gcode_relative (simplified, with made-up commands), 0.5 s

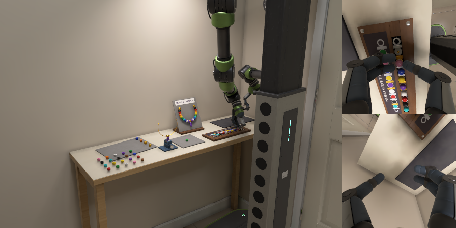R 277 -340 937, 7 -4 -100, 79 61 3, 60, tips 0 -39 137, 12 38 139, -12 38 139. L 252 -163 829, 1 -14 -99, -95 32 -5, 13, tips 0 15 129, 12 -15 131, -12 -14 130. Base. Camera -921 1343 1487, 74 -61 -29, -63 -77 -1

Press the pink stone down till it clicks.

T1 G91 G1 X0.0 Y0.0 Z0.0 A0.0 B0.0 C0.0 S59.8
T2 G91 G1 X0.0 Y0.0 Z0.0 A0.0 B0.0 C0.0 S0.0
T2 M100 (thumb) 0.0 -8.3 0.0
T2 M100 (index) 0.0 8.2 0.0
T2 M100 (middle) 0.0 8.2 0.5
